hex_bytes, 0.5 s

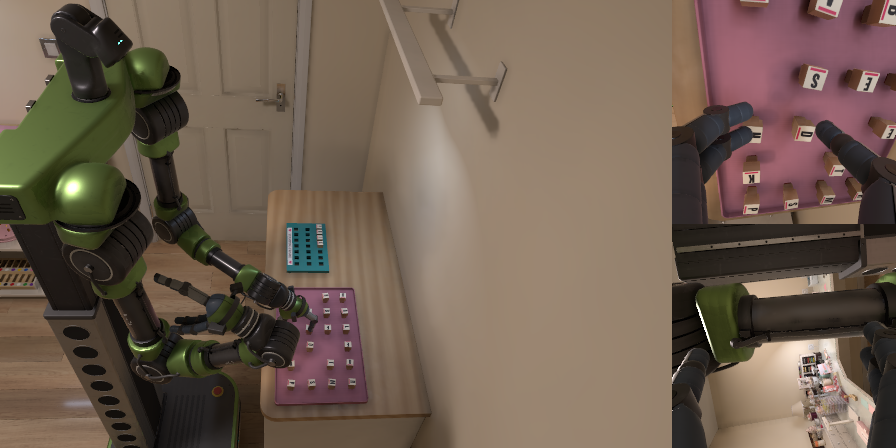R -257 829 601, -97 11 22, 10 99 -3, 126, tips 0 -75 146, 12 74 147, -12 74 147. L 9 1330 892, 18 98 1, 98 -18 8, 53, tips 0 36 146, 12 -34 147, -12 -34 147. Base. Camera 1410, 7 69 72, 100 -10 0

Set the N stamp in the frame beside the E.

7FD8017FD80080080000080080080080080080080080080070B7288AE97780D8B6950800800800800800800800800800800800800
